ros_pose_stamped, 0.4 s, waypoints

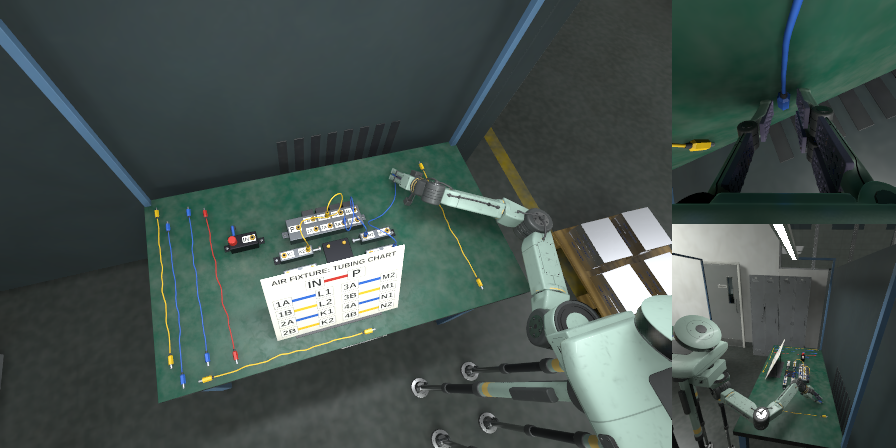R 931 189 25, 75 9 -65, 21 90 38, 26. Base. Camera 277 730 1189, 39 -18 -90, -27 -96 8
pose: {position: {x: 0.9314, y: 0.1887, z: 0.0252}, orientation: {x: 0.178, y: 0.891, z: 0.132, w: 0.396}}
gripper: {position: 0.0263}
base: {forward: 0.0000, left: 0.0000, turn_left: 0.000}

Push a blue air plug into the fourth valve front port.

pose: {position: {x: 0.9321, y: 0.1893, z: 0.0203}, orientation: {x: 0.177, y: 0.893, z: 0.131, w: 0.392}}
gripper: {position: 0.0000}
